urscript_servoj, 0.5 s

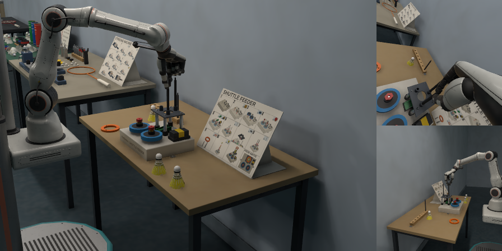R joints 30 10 95 21 76 -104, 600 -145 307, 5 5 -100, 79 60 7, 0, tips 22 52 176, 23 81 178, 9 63 91, -14 60 81, -31 59 74. Torso joints 444. Base. Camera -409 -1990 875, 49 80 -35, 86 -52 0
servoj([0.5318, 0.1660, 1.6661, 0.3666, 1.3317, -1.8200])
rq_move(255)
set_thumb([0.022, 0.052, 0.176])
set_index([0.023, 0.081, 0.178])
set_middle([0.009, 0.063, 0.091])
set_ring([-0.014, 0.060, 0.081])
set_little([-0.031, 0.059, 0.074])
set_torso([0.444])
set_base([0.000, 0.000, 0.0000])

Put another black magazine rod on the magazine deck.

servoj([0.5287, 0.1703, 1.6876, 0.3798, 1.3045, -1.8269])
set_thumb([0.023, 0.057, 0.175])
set_index([0.023, 0.076, 0.177])
